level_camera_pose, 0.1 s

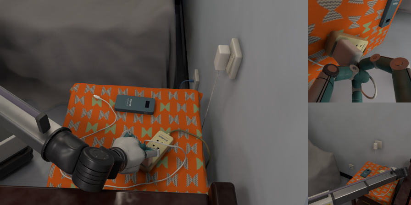R 19 732 496, 44 62 65, 38 -78 50, 9, tips 0 9 122, 14 0 132, -14 2 133. Camera 1382, 5 74 67, 100 -6 0
R505683374544562565538422550009t500500500i500500500m500500500

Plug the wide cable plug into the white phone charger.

R505684374543563565538422550000t500499501i476495481m524493481
